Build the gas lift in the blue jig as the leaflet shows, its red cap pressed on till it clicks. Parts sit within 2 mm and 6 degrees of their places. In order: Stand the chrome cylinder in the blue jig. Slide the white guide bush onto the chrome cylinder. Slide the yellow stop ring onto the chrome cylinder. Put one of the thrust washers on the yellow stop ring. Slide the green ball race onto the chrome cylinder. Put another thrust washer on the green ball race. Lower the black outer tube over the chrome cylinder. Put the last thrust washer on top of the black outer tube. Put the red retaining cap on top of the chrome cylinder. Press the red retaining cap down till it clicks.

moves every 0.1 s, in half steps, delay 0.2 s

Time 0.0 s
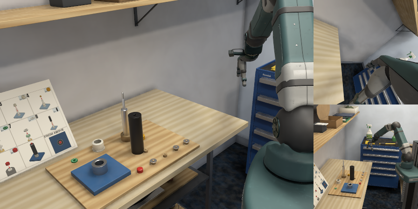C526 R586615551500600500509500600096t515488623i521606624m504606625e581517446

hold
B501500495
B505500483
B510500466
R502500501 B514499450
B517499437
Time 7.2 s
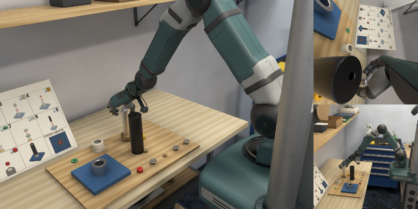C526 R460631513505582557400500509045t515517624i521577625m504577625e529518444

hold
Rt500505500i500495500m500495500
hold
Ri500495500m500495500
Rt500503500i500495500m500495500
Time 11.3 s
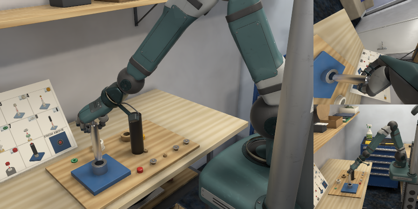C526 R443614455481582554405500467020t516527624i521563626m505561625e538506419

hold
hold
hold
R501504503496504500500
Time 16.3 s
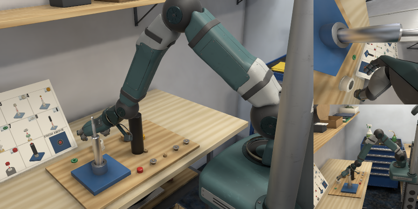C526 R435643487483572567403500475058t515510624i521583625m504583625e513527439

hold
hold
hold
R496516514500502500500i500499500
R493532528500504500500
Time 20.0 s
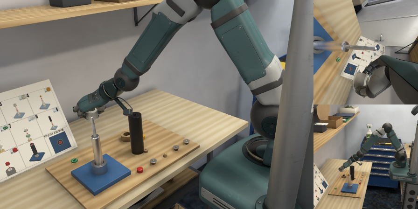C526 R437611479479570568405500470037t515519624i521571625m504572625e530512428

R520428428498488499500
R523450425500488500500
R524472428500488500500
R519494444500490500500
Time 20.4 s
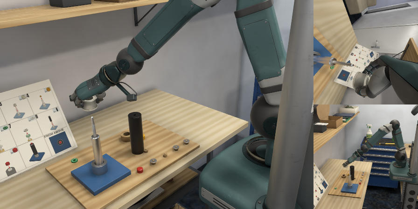C526 R440596465474571566407500463037t515519624i521571625m504572625e544504419

R512506465500494500500
R504510481
hold
hold
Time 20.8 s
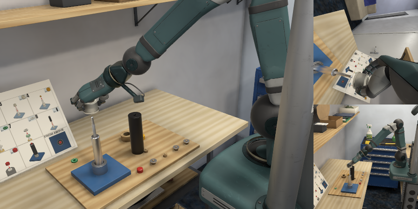C526 R444594455469570564410500457037t515519624i521571625m504572625e552502415

hold
hold
R500516500494504494500t500521495i500488497
R498536499489506491500
R498560499490506494500
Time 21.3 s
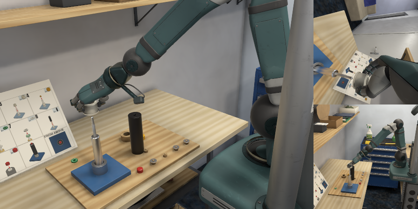C526 R444595454469571564410500457037t515519624i521571625m504572625e552502415

R498576499
R500576500
R502566501
R502546501
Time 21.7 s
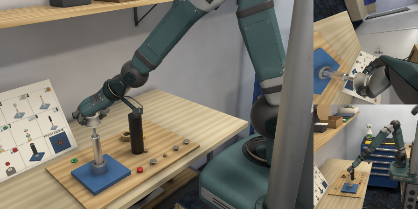C526 R443608454474575560408501460037t514520624i521571625m504572625e544504417

R501532498
R501528498
R500530500t502520495
R500542500
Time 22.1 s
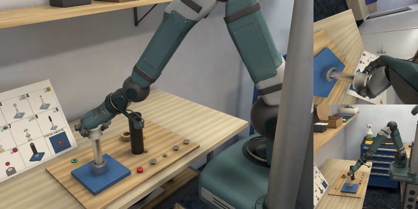C526 R444617454474575560408501460037t514520624i521571625m504572625e537507419

R500556500
R500566500
R500568500
R500564500
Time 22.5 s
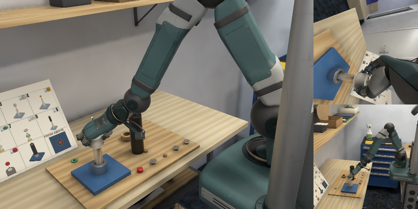C526 R444627454474575560408501460037t515520624i521571625m504572625e530510422

R501558498
R501546498
R501534498
R500518500
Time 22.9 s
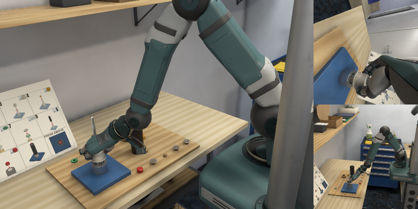C526 R444640454474575560408501460037t515520624i521571625m504572625e520517425

hold
Rt503521495
hold
Rt502516497i499491498m500495499
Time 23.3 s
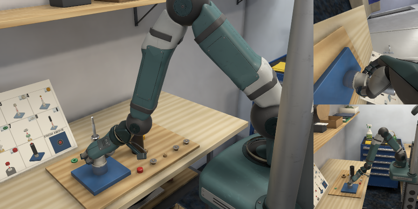C526 R444643454474575560408501460037t515519624i521571625m504572625e516520426

Rt500505500i500497500m500498500
Rt499499500i500501500m500501500
Rt499497500i500503500m500503500
Rt500496500i500505500m500505500
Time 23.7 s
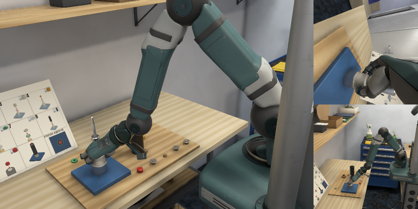C526 R444643454474575560408501460039t515518624i521572626m504572625e516520426

Rt500491500i500511500m500510500
Rt500494500i500509500m500508500
Ri500505500
hold
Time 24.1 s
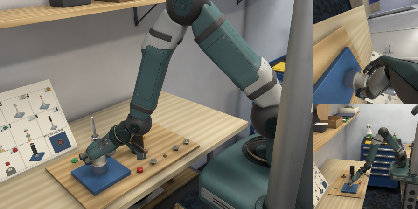C526 R444643454474575560408501460053t515512625i521580626m504580626e516520426

Rt501500500
R501498498
R507484488500498500500
R513468475500496500500
R516456465500492500500
R516452461500492500500
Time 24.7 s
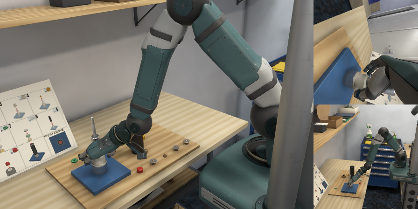C526 R444642453474575560409501459057t515510624i521583626m504583625e517519425

R516456465500492500500
R513464470
R507480484
hold
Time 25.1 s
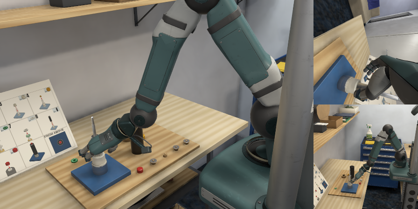C526 R447633446471575559411501455057t515510624i521583626m504583625e526512420

hold
R497500501500500500500
R501494498t500506500i500494500m500494500
R509472489496500495500t500503500i500499500m500499500
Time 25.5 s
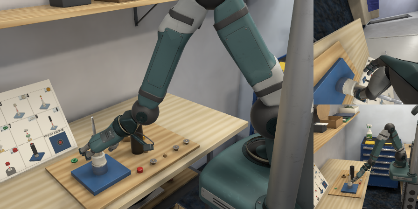C526 R448631444470575559411501454057t515510624i521583626m504583625e529511419

R518446481492502493500t500512499i500493499m500496499
R527420490487508490500t500504500i500495500m500495500
R530408508485514486500t500504500
R529410538483522485500t500503500i500496500m500495500
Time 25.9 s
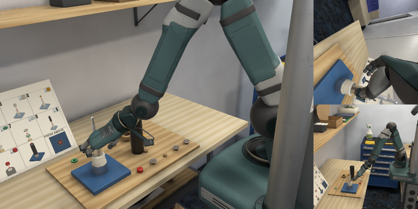C526 R450625442472578557411502454049t515515624i521579625m504580625e535507417

R524418561482530487500i500496500m500495500
R522434576483534490500t500505499i500496499m500498499
R520448584483536490500t501515497i500489498m500494499
R519462586485536491500t500503500i500498500m500499500
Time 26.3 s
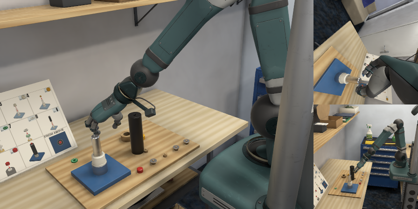C526 R456608447487585550406505467037t516521624i521573625m504573625e553502414

R516470586484536493500t500509498i500494499m500496499
R516480586484536495500t499493502i500506501m500502501
R517488585484536495500i500505501
R518498583484536495500
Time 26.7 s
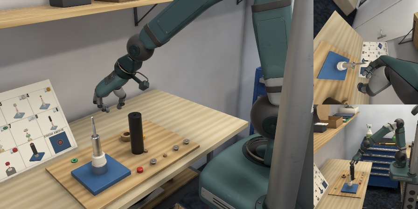C526 R460599463504591540401509491024t516529623i521567625m504570625e555502416

R516504582485536498500
R517512580487536499500
R520516577486536501500t500499500
R520524572486536501500
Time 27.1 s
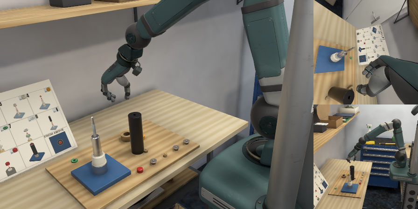C526 R464598479516595526402512515033t515523625i521571625m504572625e550503421

R517530569485536502500
R518538564486536503500
R520544561486536503500
R518548555487536506500
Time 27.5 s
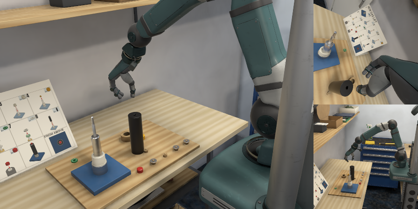C526 R467603493520597511409514539034t515523625i521571625m504572626e545506429

R519554551487536506500
R518558543489536507500
R519562539489536507500
R517566534488538509500
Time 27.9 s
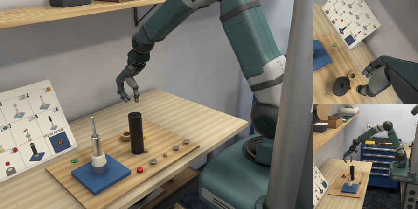C526 R470613503518598496422516560034t515523625i521571625m504572626e540510437

R518570529488538509500
R515574523489536510500
R515578518491536511500
R513580513491534511500
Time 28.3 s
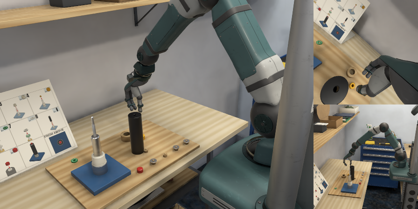C526 R473626509509598483439519577034t515523625i521571625m504572626e536516446

R511576509493532512500
R508562507494526510500
R507546504496518507500
R503524502498510503500
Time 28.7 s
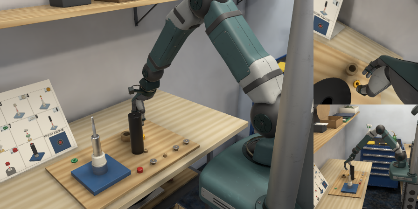C526 R475642512497597476458520588034t515523625i521571625m504572626e532522453

hold
hold
hold
hold
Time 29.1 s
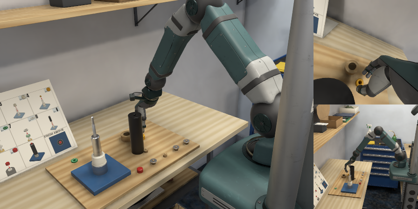C526 R476648512491596474465521591034t515523625i521571625m504572626e530525456

R499520502
R499540502
R499546502
R499538502
R500522500
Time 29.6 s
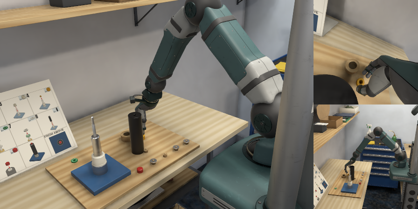C526 R476652513491596474465521591034t515523625i521571625m504572626e528527458

hold
hold
hold
Rt500506500i500495500m500496500
R501500498500500500500
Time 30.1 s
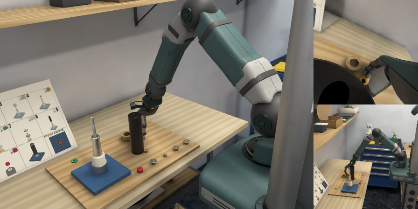C526 R475657513491596475465521591033t515522625i521571625m504571625e527531460

Ri500494500m500495500
Rt500505500i500494500m500495500
R498500499t500505500i500494500m500495500
Rt500501500i500499500m501500500
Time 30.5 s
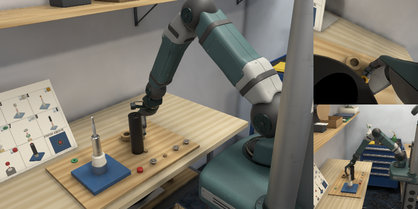C526 R476657513491596475465521591023t515528625i521566626m504566625e527530460

Rt501505498i500497498m500500499
Rt501510497i500495498m500499499
Rt501511497i500493498m500497499
hold
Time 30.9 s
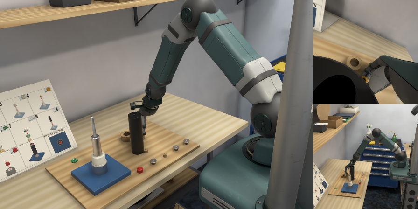C526 R475657513491596475465521591021t515529625i521564625m504566625e527530460

R500484500m500496499
R497454501i499493498
R489424498500498500500
R478406494500496500500
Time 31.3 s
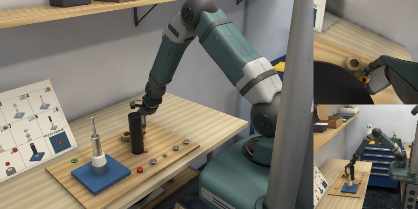C526 R475655513491596475465521591019t515530624i522564625m504565625e527530460

R462400489500492500500
R450400482500490500500
R442406472500488500500
R438412463500486500500
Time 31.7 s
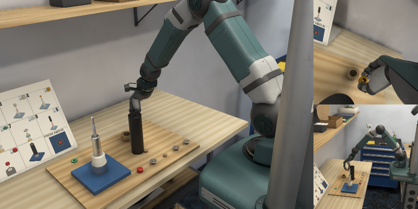C526 R470636511492596475461520590019t515530624i521564625m504565625e531522452

R437418453500484500500
R437422442500484500500
R441430430498484499500
R446434422498482499500
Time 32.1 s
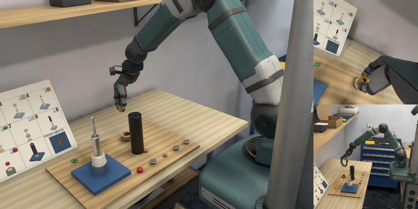C526 R458618503495596474452520586019t515530624i521564625m504565625e532516444

R452440413500480500500
R457444407500480500500
R466452401500482500500
R473456396500480500500
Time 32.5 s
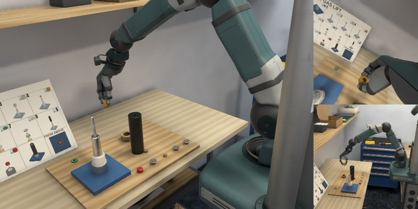C526 R448605488498596474442520578019t515530624i521564625m504565625e533512435

R481464395500480500500
R486472399498482499500
R492486416498486499500
R497500438500490500500
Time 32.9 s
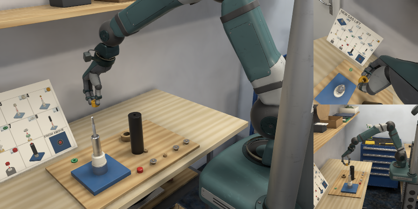C526 R443597467502596474431520570019t515530624i521564625m504565625e537508426

R499504462500494500500
R500504481
hold
R498500499500500500500
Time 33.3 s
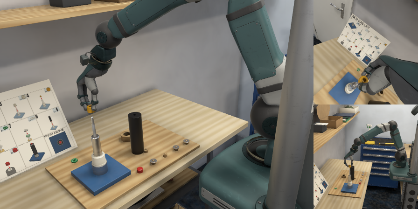C526 R443596456504596474427521565019t515530624i521564625m504565625e540506422

hold
R500500500
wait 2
R501506498503494502500
R503514499509490505500
R503518499508490507500
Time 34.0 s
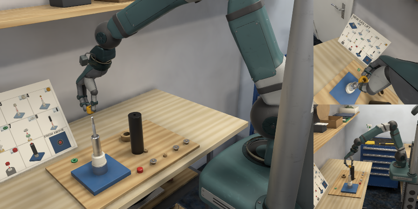C526 R443596456504596473427521565019t515530624i521564625m504565625e540506422

R503520499504494505500
R500522500
R500528500
R500540500500500500500
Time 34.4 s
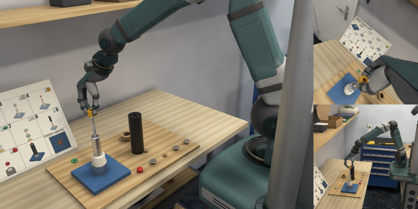C526 R443600456502598478422515561019t515530624i521564625m504565625e540506421

R500554500
R500558500
R500558500
R502546501
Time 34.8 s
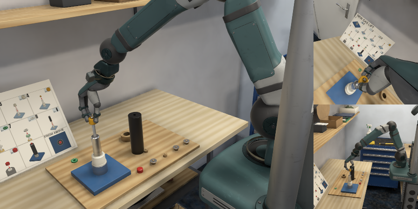C526 R443608456502598478422515561019t515530624i521564625m504565625e537508423

R502534501
R502518501
R500506500
hold
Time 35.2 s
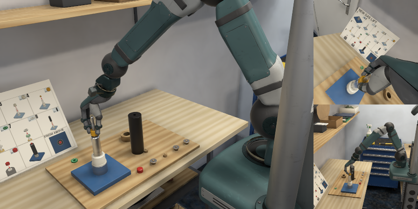C526 R443617456502598478422515561019t515530624i521564625m504565625e532510425

hold
Rt501505499i500497499m500498499
Rt500501500i500500501m500499500
Rt500498500i500502500m500502500
Rt500496500i500504500m500505500
Rt500492500i500509499m500509500
Rt500492500m500507500
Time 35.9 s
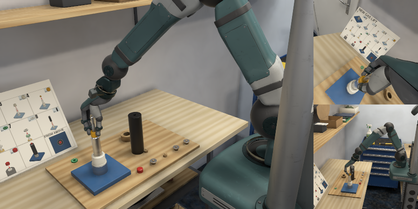C526 R443618456502598478422515561022t515528624i521565626m504565625e532510425

Rt500495500i500505500
hold
R500486500
R500462500
